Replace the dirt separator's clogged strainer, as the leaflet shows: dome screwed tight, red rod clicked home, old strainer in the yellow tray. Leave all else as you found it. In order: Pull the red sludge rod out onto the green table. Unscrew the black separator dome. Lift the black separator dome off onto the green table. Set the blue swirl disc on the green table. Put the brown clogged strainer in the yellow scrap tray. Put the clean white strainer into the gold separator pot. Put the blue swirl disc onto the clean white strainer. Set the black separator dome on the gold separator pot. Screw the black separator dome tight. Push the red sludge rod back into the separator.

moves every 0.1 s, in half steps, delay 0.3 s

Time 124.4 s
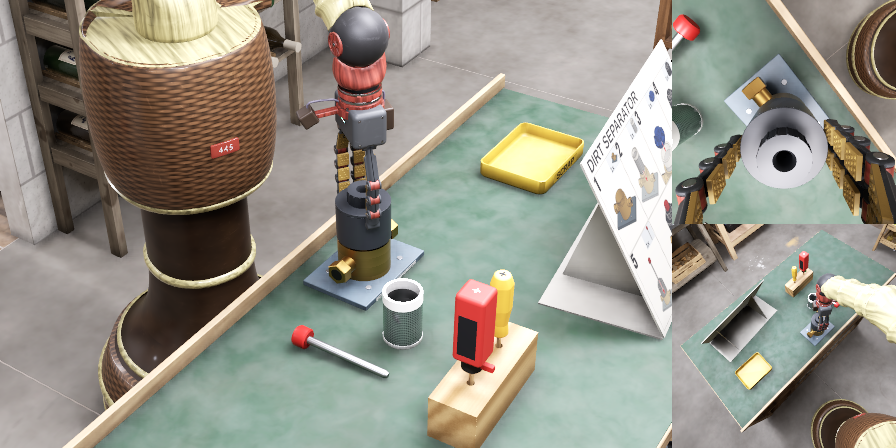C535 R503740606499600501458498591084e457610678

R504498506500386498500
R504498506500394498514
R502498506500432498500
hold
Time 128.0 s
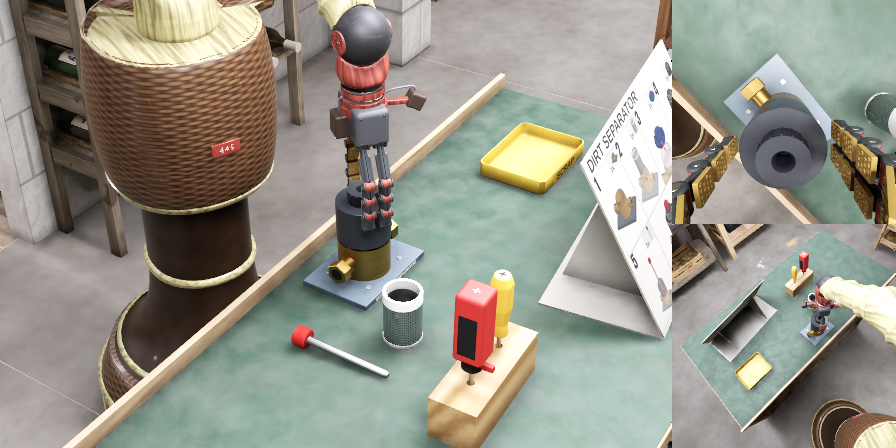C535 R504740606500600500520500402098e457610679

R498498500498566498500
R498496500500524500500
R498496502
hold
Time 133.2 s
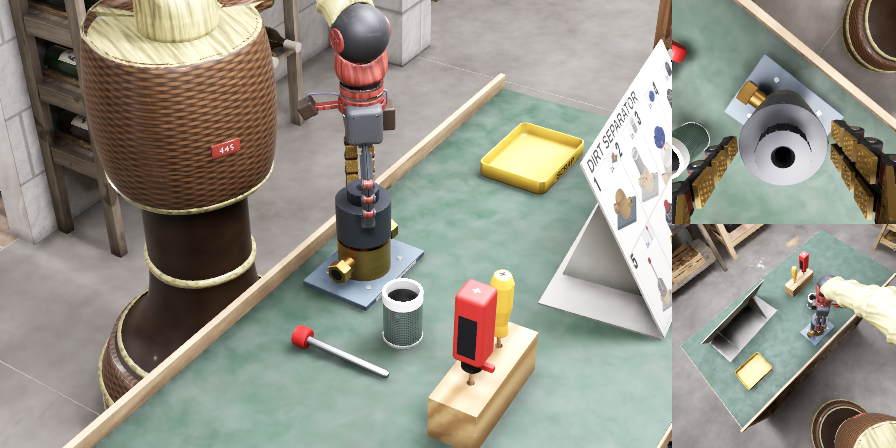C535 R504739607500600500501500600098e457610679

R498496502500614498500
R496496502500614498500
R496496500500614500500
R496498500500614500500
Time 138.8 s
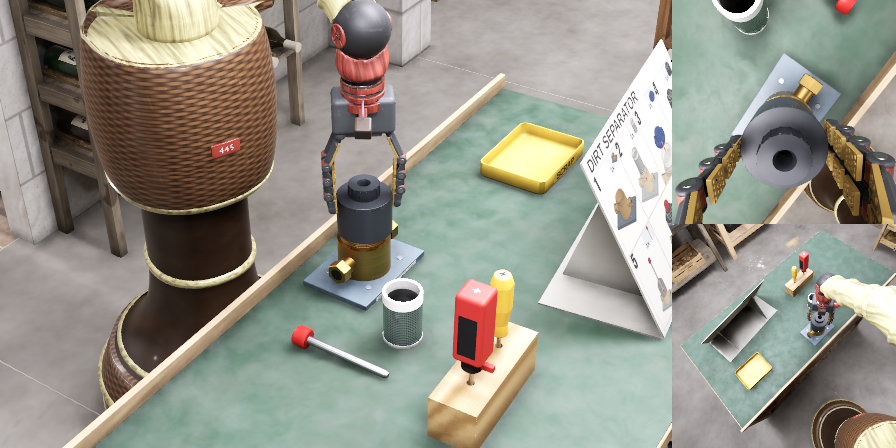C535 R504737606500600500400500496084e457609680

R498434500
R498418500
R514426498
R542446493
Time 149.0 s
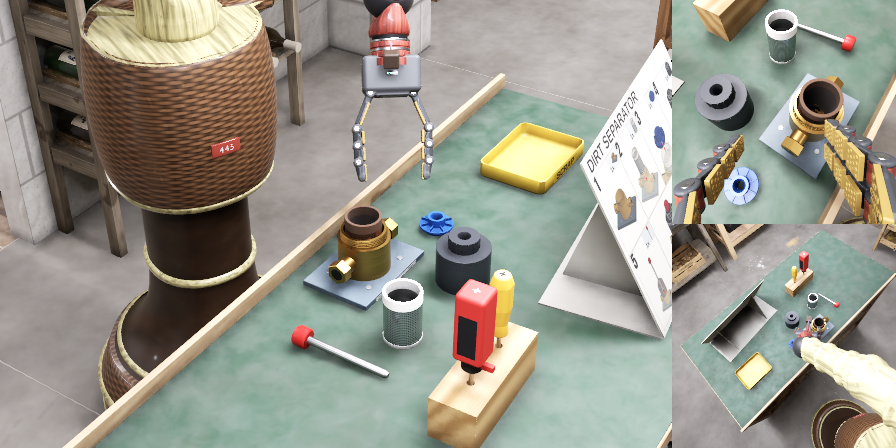C535 R514737624501581441400499497086e459604709

R460494481468502497500
R470496485476502499500
R484496494486502500500
R494498498
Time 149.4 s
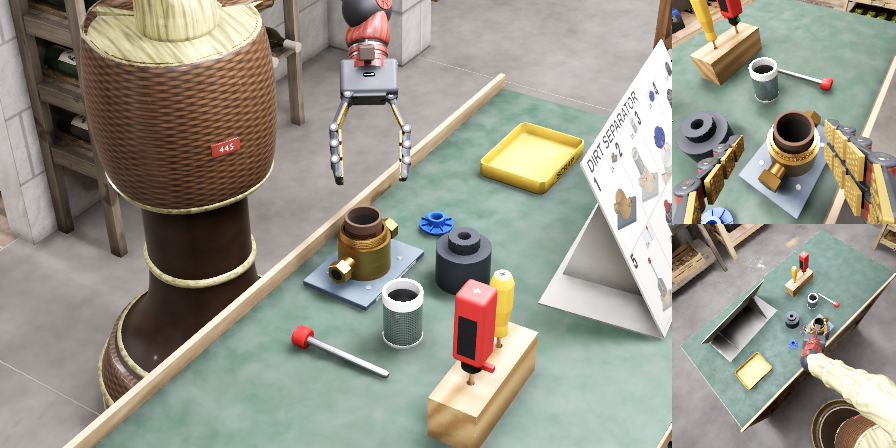C535 R505735619500562422400500500086e453610715

hold
hold
hold
hold
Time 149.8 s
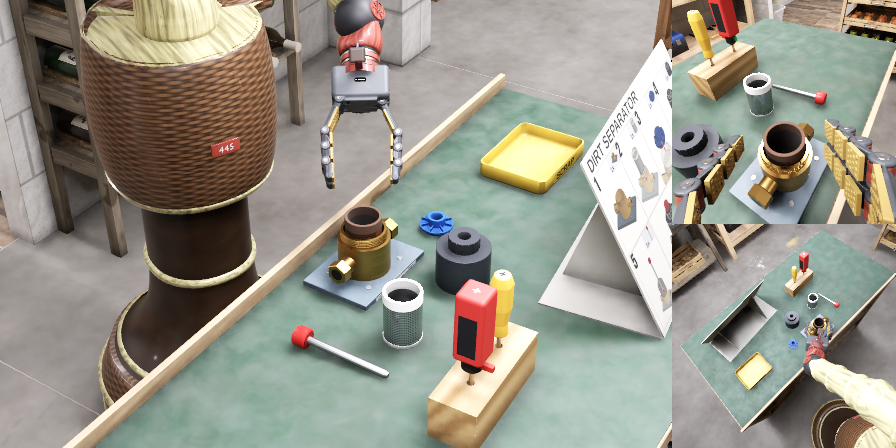C535 R503735617499555417400500501086e452614716

R496512488
R497528472500500500485
R495538464
R497534466
R497526474
R496516482
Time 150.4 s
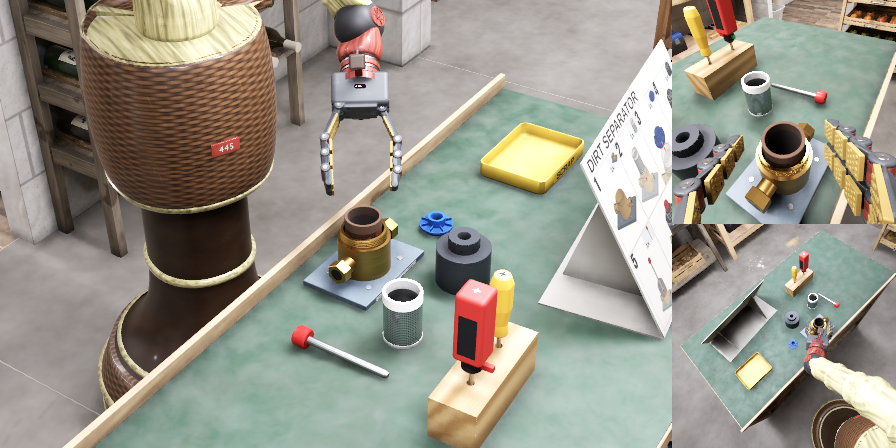C535 R503738615499556417400500501086e454617713

R496508492
hold
hold
R498496500498500500472
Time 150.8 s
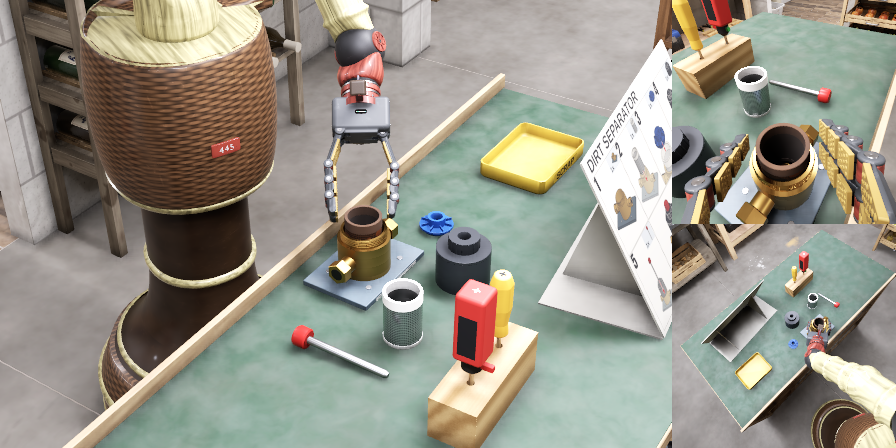C535 R502745608499556417400499501071e456622708

hold
hold
hold
hold
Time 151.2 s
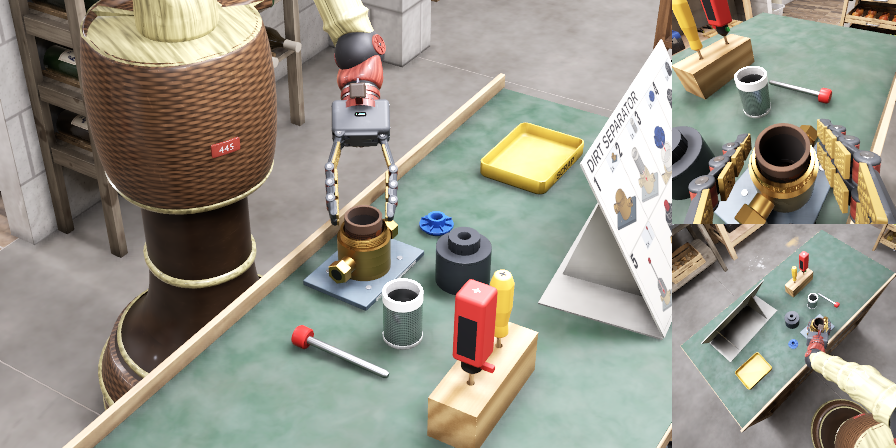C535 R503745608499555416400499501071e456623708

hold
hold
hold
hold
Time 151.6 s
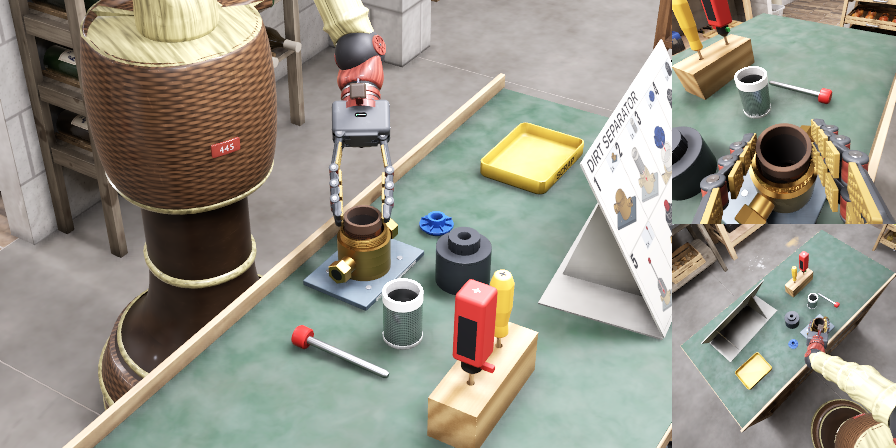C535 R503745608499555416400500501057e456623708

hold
hold
hold
R496472502
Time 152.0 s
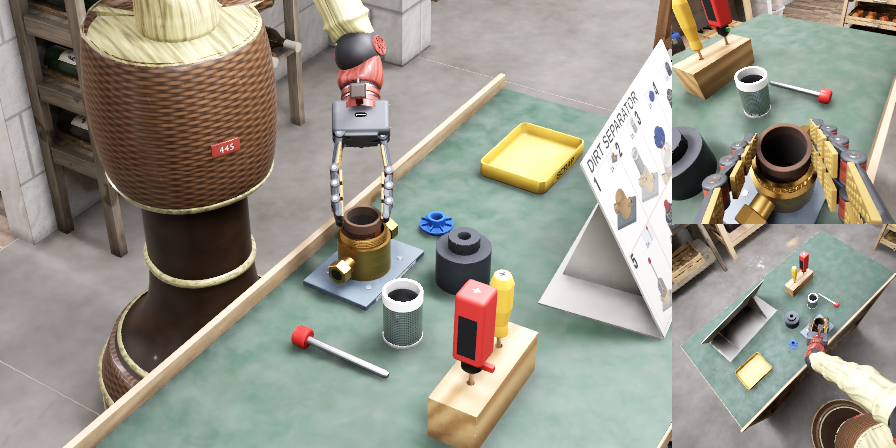C535 R503745608499555416400500501056e456623708

R496446502
R496422502
R498414502
R502414506500498500500
R512424514500496500500
R533454533500492500500
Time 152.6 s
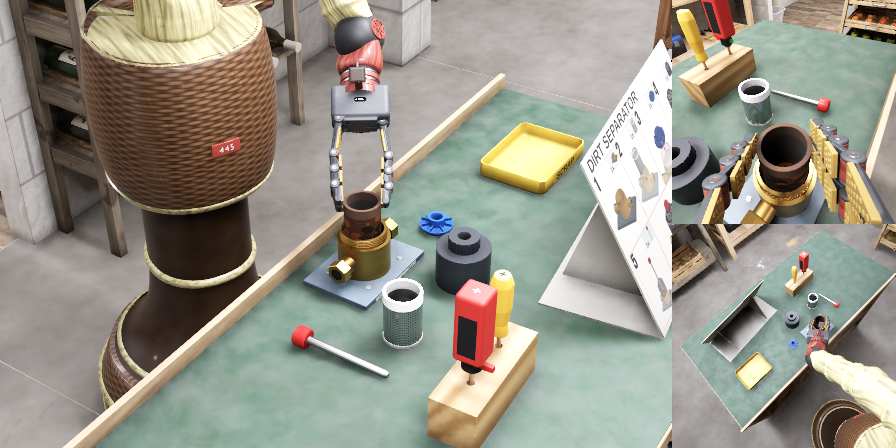C535 R503736608499555416400500501056e453617711

R555486553500488500500
R569506568500484500500
R572512574500482500500
R572514576500480498500
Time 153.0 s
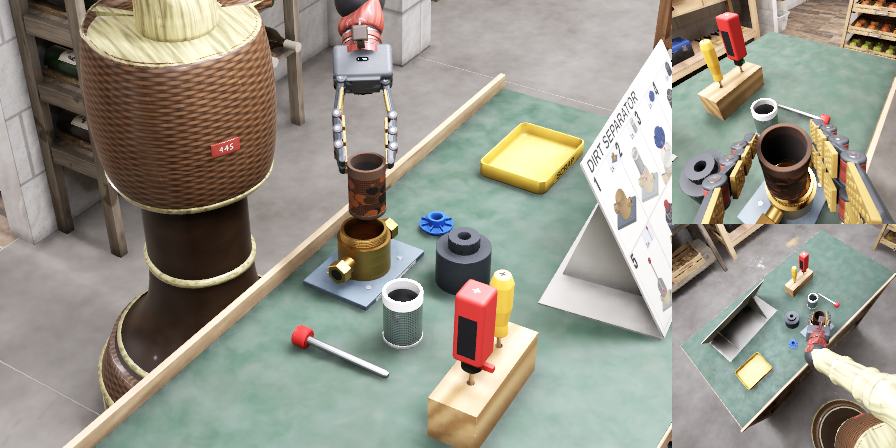C535 R506722612502555417400500498056e449608716

R572516576500480498500
R572516576502480500500
R574516576502480500500
R574516574500480498500
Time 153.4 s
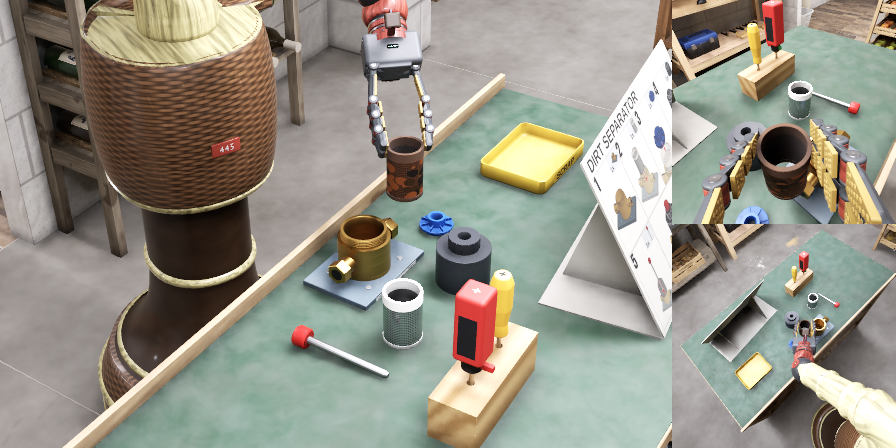C535 R521724626512555417401499486056e453609721

R572516576500480498500
R574514576500480498500
R574514576502480500500
R572516576502480500500
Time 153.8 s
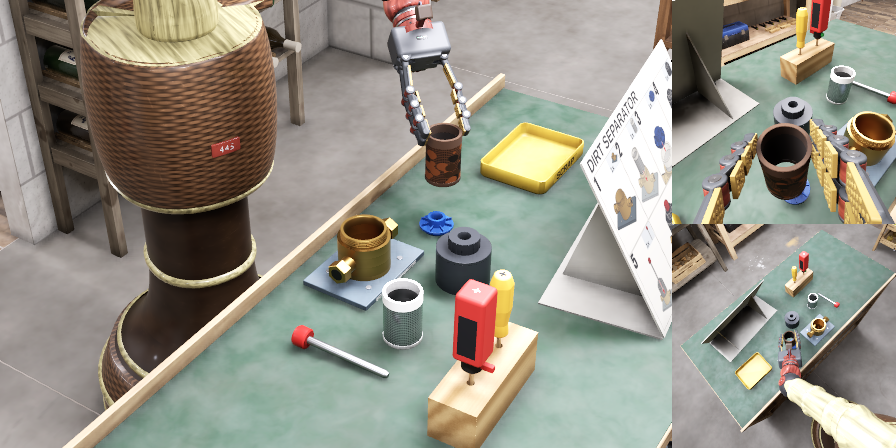C535 R537728642523555420404499472056e458611726

R574514576500480498500
R572516576500480498500
R572514576502480498500
R572514576502478500500
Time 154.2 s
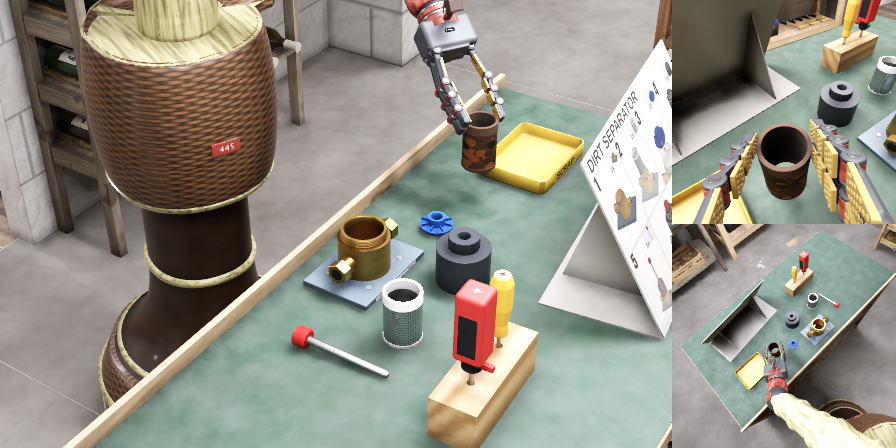C535 R553732658533555424408499460056e465614730

R570512572500480500500
R557510557500484498500
R539506541500488498500
R518500522
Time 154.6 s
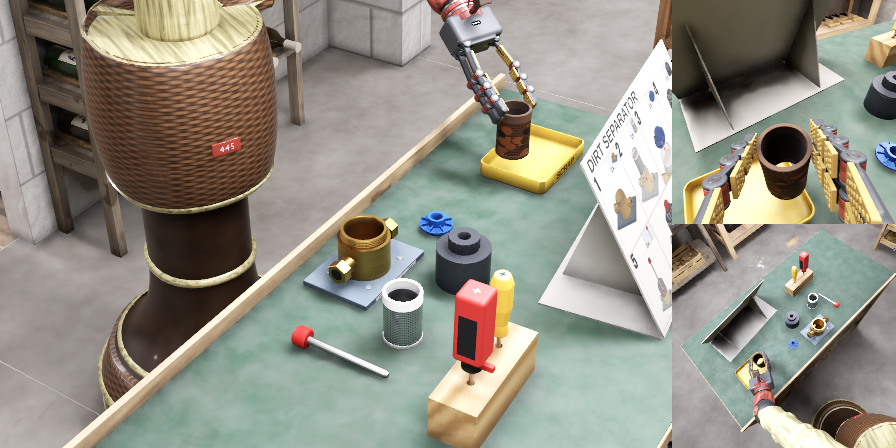C535 R569736674544555429415499447056e472618735

hold
R496496500
hold
R494498498
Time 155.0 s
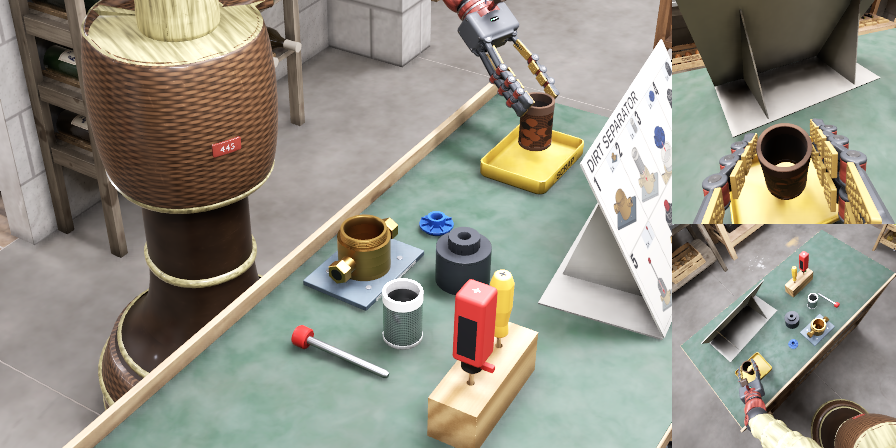C535 R579739683550555433420500440056e476621738

R480502484
R463506469
R455516463
R457524465
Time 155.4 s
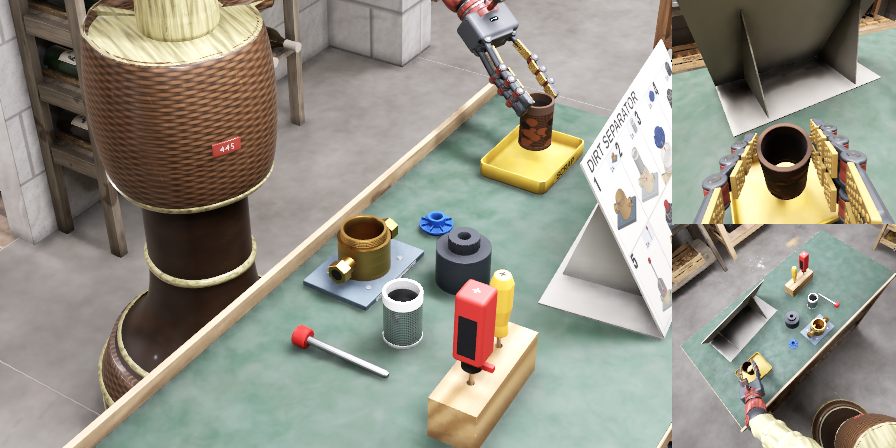C535 R578739683550555433420500440056e475621737

R472532477
R490532492
R498526502
R498518504500500500515
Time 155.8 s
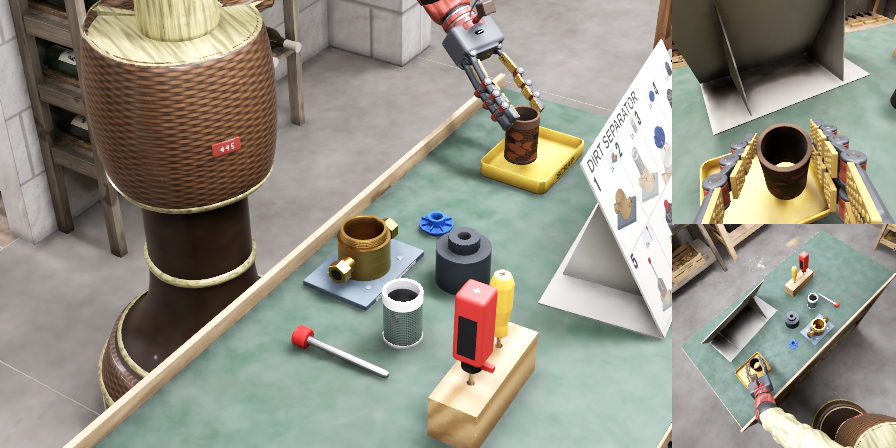C535 R571742676550555433420500440056e472622734

hold
hold
hold
hold
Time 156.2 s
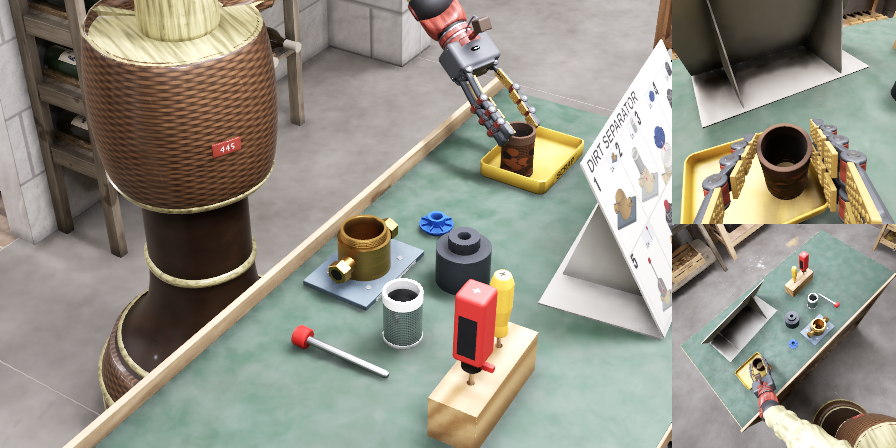C535 R570749675550555433420500440056e474626733

hold
hold
hold
R488474514500500500515
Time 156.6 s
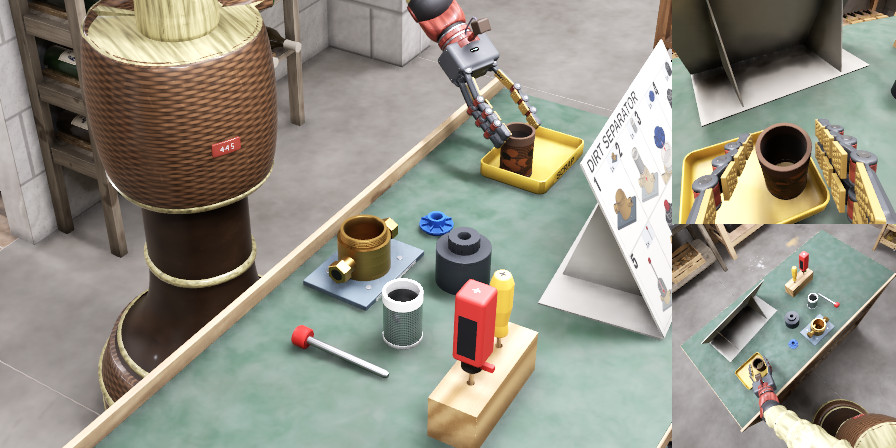C535 R570749675550555433420500440071e474626733

R477454524
R470442521500504500500
R464450503500510500517
R465468463500520500500
R464488423500528500500
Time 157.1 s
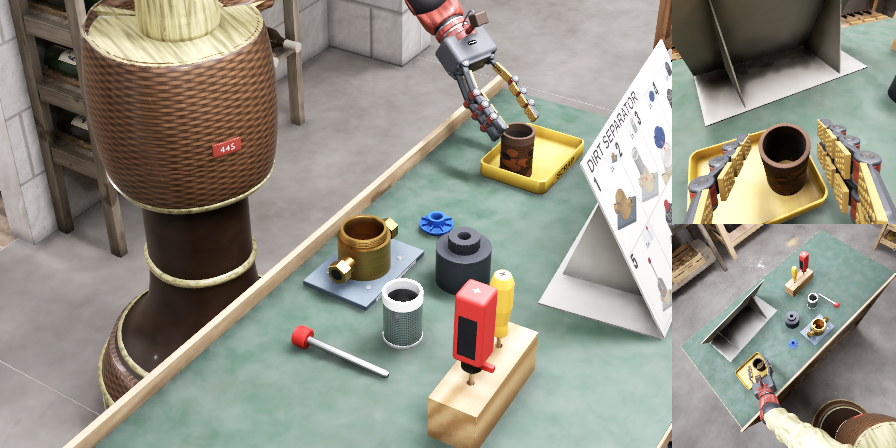C535 R568745677550555433420500440071e471623735

R460500399500536500500
R456498393498538500500
R454494393498538500500
R452494395498538500500
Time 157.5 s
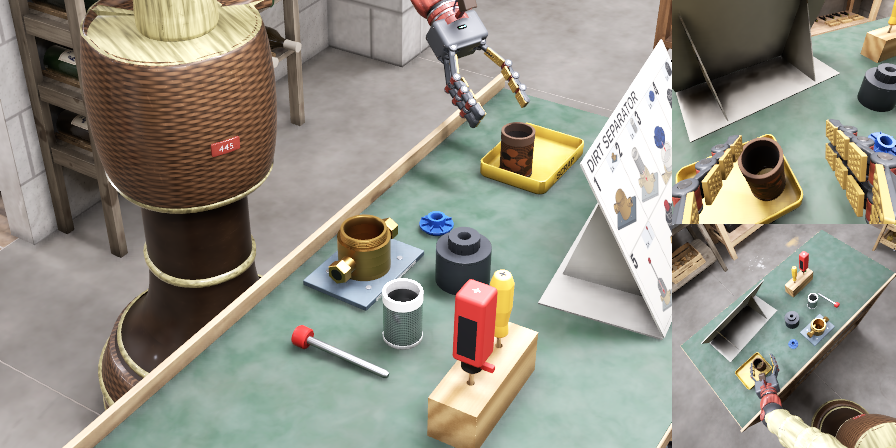C535 R561739671541555427413500451088e469618734

R454496393498540500500
R454498393498540500500
R454498393498538500500
R454496395498538500500
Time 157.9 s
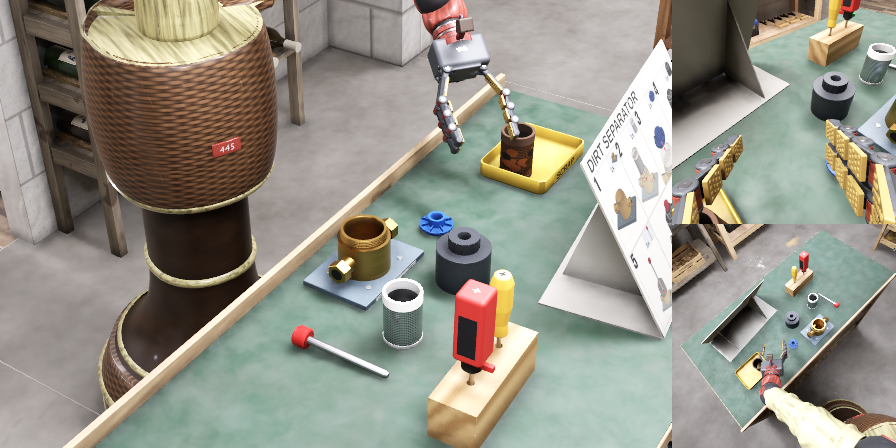C535 R552739648520555419403500476088e474620725

R454496395498538500500
R454496395498538500500
R454496393498538500500
R454496395498538500500
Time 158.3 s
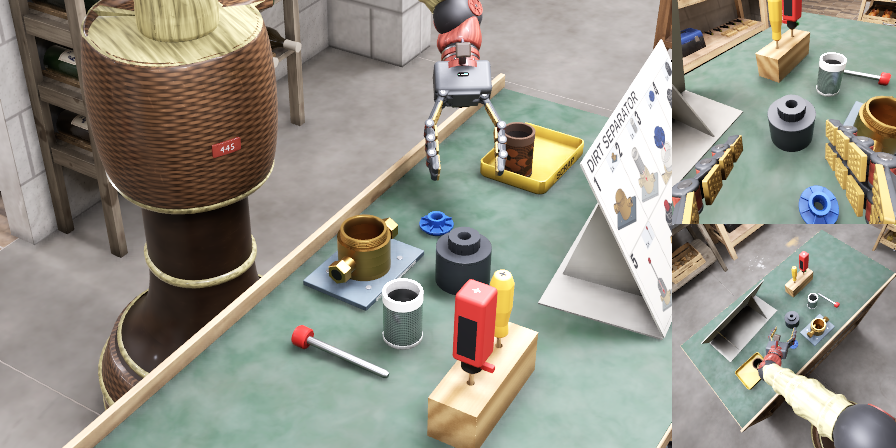C535 R543739626497555416400499503088e480625714

R454496395498538500500
R454496397498538500500
R456496397498538500500
R456498401498536500500
